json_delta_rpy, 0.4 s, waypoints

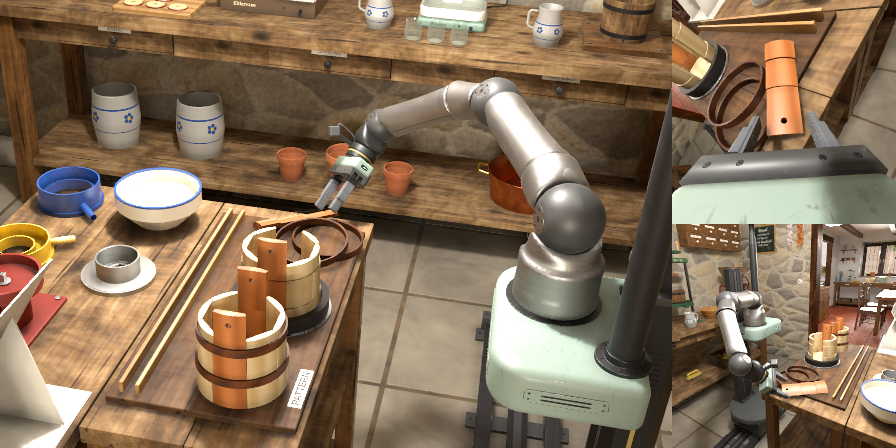R 526 -404 46, 40 65 -65, 56 -73 -39, 67. Base. Camera 187 1356 1042, 15 -85 -50, -98 -20 4

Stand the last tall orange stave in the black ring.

{"arm": {"position": {"x": 9.9, "y": 15.9, "z": -16.2}, "rotation": {"roll": 0.0, "pitch": 0.0, "yaw": -0.1}}, "base": {"forward": 0.0, "left": -0.2, "turn_left": 0.0}}
